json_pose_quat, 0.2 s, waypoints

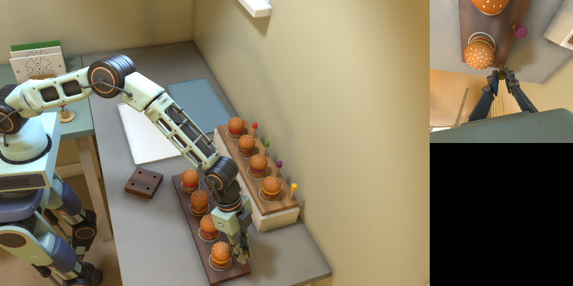R 639 -373 83, 24 -25 -94, 75 66 1, 16. Base. Camera 426 -918 1044, 15 71 -69, 99 -16 4
{"arm": {"position": [0.639, -0.373, 0.083], "rotation": [0.163, 0.405, 0.897, -0.067], "gripper": 0.016}, "base": [0.000, 0.000, 0.000]}

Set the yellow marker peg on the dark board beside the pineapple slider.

{"arm": {"position": [0.639, -0.373, 0.082], "rotation": [0.162, 0.405, 0.897, -0.067], "gripper": 0.036}}
